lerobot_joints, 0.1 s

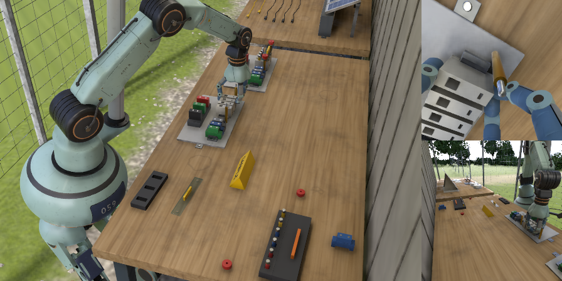R joints -74 41 81 -13 56 62, 153 567 43, 3 1 -100, 95 32 3, 37, tips 0 -65 147, 6 4 145, -6 4 145. Torso joints 228. Base. Camera 895 -664 935, -46 65 -60, 82 57 0
{"j1.pos": -73.7, "j2.pos": 40.6, "j3.pos": 80.6, "j4.pos": -12.9, "j5.pos": 55.6, "j6.pos": 61.9, "grip.pos": 26, "thumb_x.pos": 0.0, "thumb_y.pos": -65.4, "thumb_z.pos": 147.2, "index_x.pos": 6.4, "index_y.pos": 3.9, "index_z.pos": 145.2, "middle_x.pos": -6.1, "middle_y.pos": 3.9, "middle_z.pos": 145.1, "t1.pos": 228.2, "forward.pos": 0.0, "left.pos": 0.0, "turn_left.pos": 0.0}

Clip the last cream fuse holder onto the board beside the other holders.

{"j1.pos": -73.9, "j2.pos": 40.6, "j3.pos": 80.9, "j4.pos": -13.3, "j5.pos": 55.3, "j6.pos": 62.3, "grip.pos": 34, "thumb_x.pos": 0.0, "thumb_y.pos": -63.4, "thumb_z.pos": 150.2, "index_x.pos": 14.6, "index_y.pos": 8.6, "index_z.pos": 146.9, "middle_x.pos": -14.6, "middle_y.pos": 8.6, "middle_z.pos": 146.9, "t1.pos": 228.2, "forward.pos": -0.1, "left.pos": 0.1, "turn_left.pos": 0.0}
